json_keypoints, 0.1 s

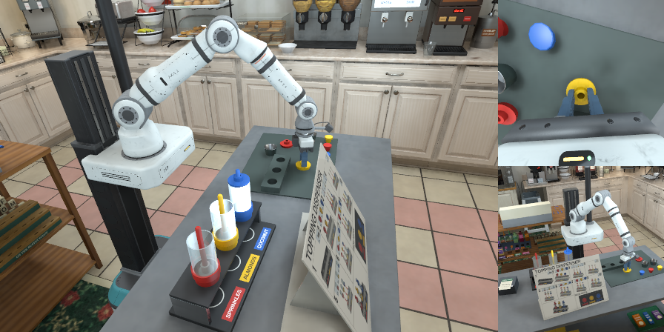R 621 216 34, -1 0 -100, 36 -93 -1, 24. Base. Camera 799 -819 690, -31 78 -54, 94 33 -6
{"arm": {"points": [621.4, 215.3, 153.6, 612.9, 236.1, 33.7, 628.4, 195.4, 33.5]}, "base": [0.0, 0.0, 0.000]}

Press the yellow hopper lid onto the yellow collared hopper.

{"arm": {"points": [621.4, 214.3, 180.4, 615.3, 229.1, 60.5, 626.2, 200.5, 60.3]}, "base": [0.1, 0.0, 0.000]}
